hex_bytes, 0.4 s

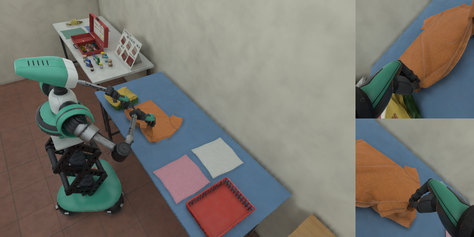R -121 1267 1213, 6 100 5, 82 -8 57, 0, tips 14 40 125, 22 48 125, 7 52 126, -13 47 121, -27 49 109. L -345 1329 1450, 2 100 2, -93 3 -37, 0, tips 14 -41 124, 22 -51 126, 2 -48 125, -12 -47 122, -28 -49 110. Base. Camera 1395, 5 70 71, 100 -7 0

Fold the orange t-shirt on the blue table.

83198791F7B37F5814FFF8008008008008008008008008008008008008008008007C272383281F7EA7B3FFF800800800800800800800800800800800800800800800800800800
